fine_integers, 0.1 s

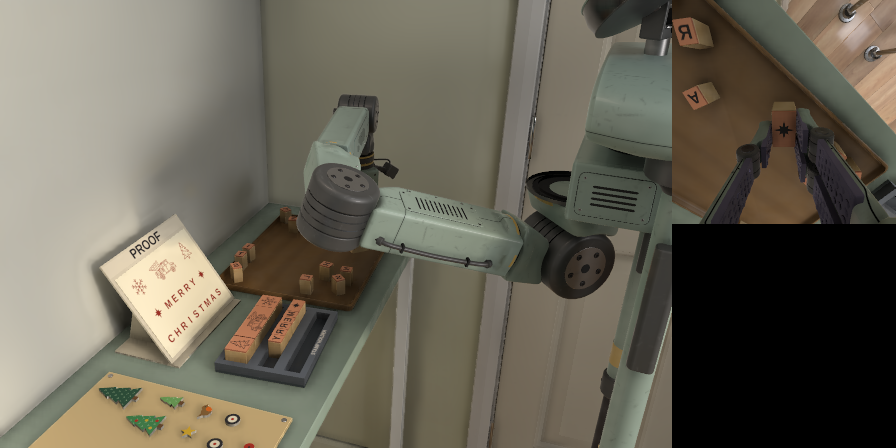R 623 -135 70, 0 0 -100, -75 66 0, 21. Base. Camera 170 936 633, 38 -82 -42, -91 -42 0
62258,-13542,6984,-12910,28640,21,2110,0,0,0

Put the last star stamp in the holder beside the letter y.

62235,-12781,9184,-13159,28525,-116,14,4,0,0
